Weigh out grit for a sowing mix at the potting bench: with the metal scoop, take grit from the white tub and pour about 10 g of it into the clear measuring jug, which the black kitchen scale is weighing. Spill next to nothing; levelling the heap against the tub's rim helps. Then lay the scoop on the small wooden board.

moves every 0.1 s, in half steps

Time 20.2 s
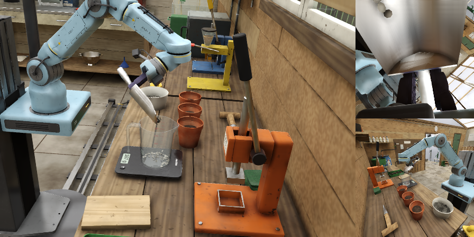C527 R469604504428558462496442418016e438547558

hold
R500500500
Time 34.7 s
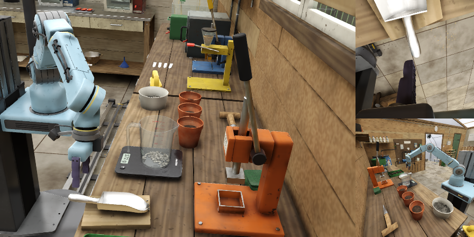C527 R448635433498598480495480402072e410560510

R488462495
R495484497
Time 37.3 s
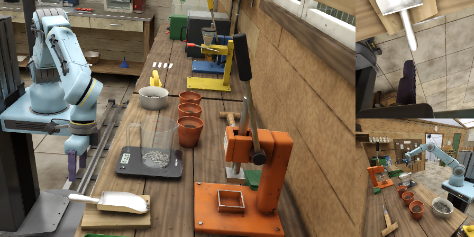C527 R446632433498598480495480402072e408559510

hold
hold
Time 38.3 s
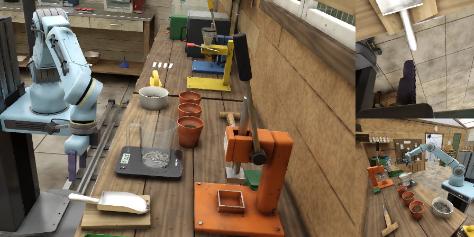C527 R446632433498598480495480402072e408559510

hold
hold
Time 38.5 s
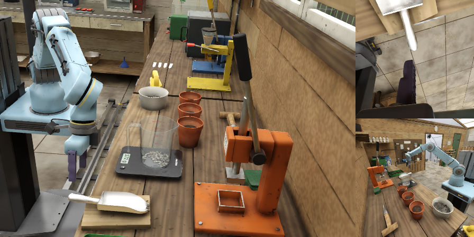C527 R446632433498598480495480402072e408559510

hold
hold
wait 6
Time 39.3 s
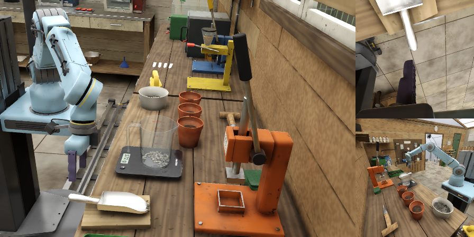C527 R446632433498598480495480402072e408559510

hold
hold
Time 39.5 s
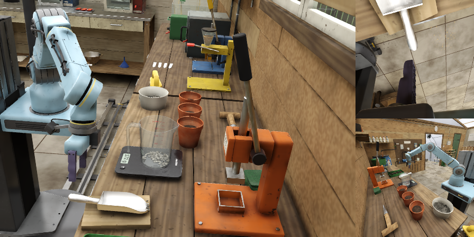C527 R446632433498598480495480402072e408559510

hold
hold
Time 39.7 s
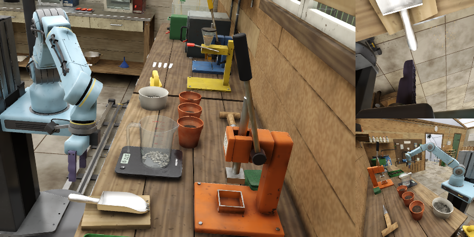C527 R446632433498598480495480402072e408559510

hold
hold
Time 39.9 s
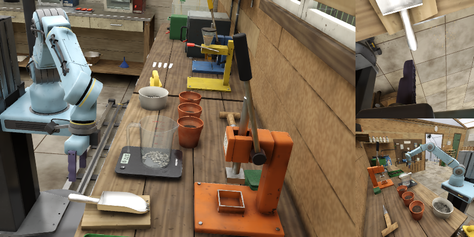C527 R446632433498598480495480402072e408559510

hold
hold
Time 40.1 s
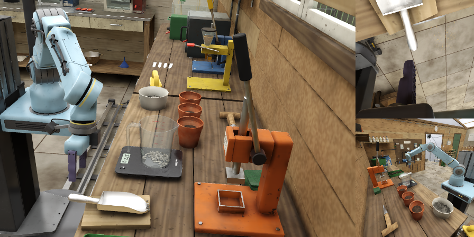C527 R446632433498598480495480402072e408559510

done
